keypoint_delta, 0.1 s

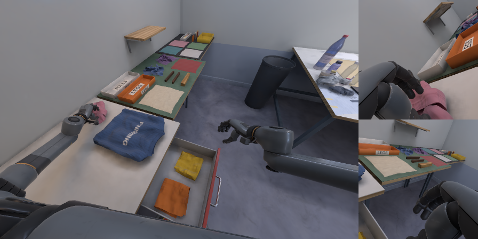R 208 481 325, -35 93 10, -8 -14 99, 40, tips 17 18 123, 26 75 124, 6 75 125, -15 75 121. L -537 572 553, -11 86 50, 21 51 -84, 37, tips 17 -23 123, 26 -75 124, 6 -78 124, -15 -77 121. Base. Head 9 49. Camera 1436, 0 75 66, 100 0 0

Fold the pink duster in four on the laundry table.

R500500500500501495499499504t500500500i500500500m500500500r500500500 L504495504502502487502514480t500499500i500502500m500502500r500500500 B500500500
